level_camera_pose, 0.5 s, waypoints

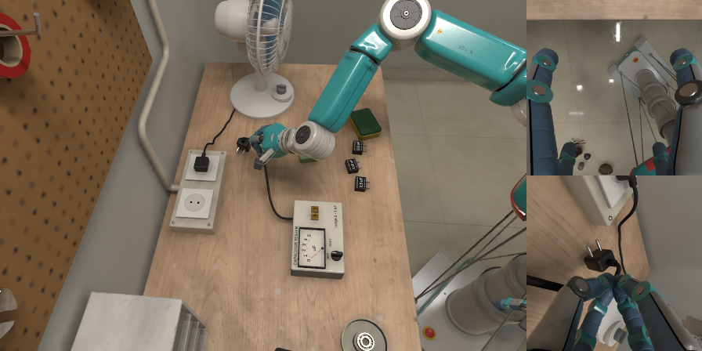R -51 707 576, -63 59 51, 13 -57 81, 0, tips 0 -9 124, 5 0 125, 0 5 125, -9 0 124. L 381 556 68, 0 100 0, -64 0 77, 126, tips 0 73 123, 73 0 123, 0 -73 123, -73 0 123. Camera 814, -4 83 55, 100 4 0
R487677394437559551513443581000t500500500i500500500m500500500r500500500 L595639267500600500436500577126t500500500i500500500m500500500r500500500

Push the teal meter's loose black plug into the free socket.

R490680397438558552515444581000t500517490i477500484m500475483r524500484
